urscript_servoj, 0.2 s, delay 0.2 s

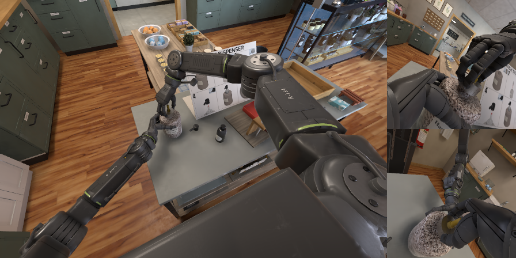R joints 84 29 -98 62 129 -74 -90, 560 -118 1010, 1 0 -100, -40 92 0, 34, tips 12 16 104, 21 63 106, 5 63 105, -9 36 47, -18 35 43. L joints 34 16 -65 82 -26 -17 146, 561 -108 958, 20 -94 -26, -98 -21 0, 81, tips 14 14 101, 18 -88 104, 3 -88 105, -10 -86 103, -23 -83 88. Torso joints 820. Base. Head -25 54. Camera 121 -31 1481, 53 -25 -81, -42 -91 0
servoj([1.4737, 0.5029, -1.7160, 1.0735, 2.2467, -1.2996, -1.5741]) # right
rq_move(146) # right
set_thumb([0.012, 0.016, 0.104]) # right
set_index([0.021, 0.063, 0.106]) # right
set_middle([0.005, 0.063, 0.105]) # right
set_ring([-0.009, 0.036, 0.047]) # right
set_little([-0.018, 0.035, 0.043]) # right
servoj([0.5990, 0.2797, -1.1333, 1.4358, -0.4553, -0.3040, 2.5545]) # left
rq_move(0) # left
set_thumb([0.014, 0.014, 0.101]) # left
set_index([0.018, -0.088, 0.104]) # left
set_middle([0.003, -0.088, 0.105]) # left
set_ring([-0.010, -0.086, 0.103]) # left
set_little([-0.023, -0.083, 0.088]) # left
set_torso([0.820])
set_base([0.000, 0.000, 0.0000])
set_head([-0.4347, 0.9427])

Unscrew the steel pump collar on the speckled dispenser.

servoj([1.4708, 0.4983, -1.7128, 1.0592, 2.2525, -1.3108, -1.5774]) # right
rq_move(193) # right
set_thumb([0.013, 0.029, 0.101]) # right
set_index([0.019, 0.054, 0.104]) # right
set_middle([0.006, 0.056, 0.104]) # right
set_ring([-0.009, 0.035, 0.047]) # right
servoj([0.6014, 0.2802, -1.1353, 1.4336, -0.4508, -0.3020, 2.5557]) # left
rq_move(20) # left
set_thumb([0.013, 0.003, 0.103]) # left
set_index([0.017, -0.076, 0.107]) # left
set_middle([0.003, -0.082, 0.106]) # left
set_ring([-0.010, -0.084, 0.104]) # left
set_little([-0.024, -0.085, 0.088]) # left
set_base([0.000, 0.000, 0.0002])
